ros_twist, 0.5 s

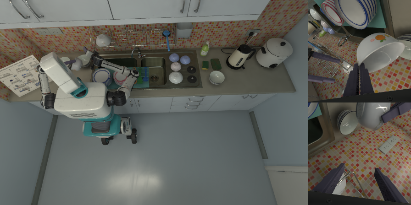R 562 65 324, 78 51 -37, -3 62 79, 84. L 501 223 268, 58 -72 -39, 36 65 -66, 4. Base. Camera -401 -489 1350, 39 0 -92, -4 -100 -2

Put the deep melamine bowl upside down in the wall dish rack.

right_twist: {linear: {x: 0.007, y: 0.089, z: -0.058}, angular: {x: 0.91, y: 0.08, z: 0.09}}
right_gripper: {position: 0.084}
left_twist: {linear: {x: 0.066, y: 0.026, z: 0.082}, angular: {x: -0.60, y: 0.47, z: 0.57}}
left_gripper: {position: 0.000}
cmd_vel: {linear: {x: 0.000, y: 0.000}, angular: {z: 0.000}}
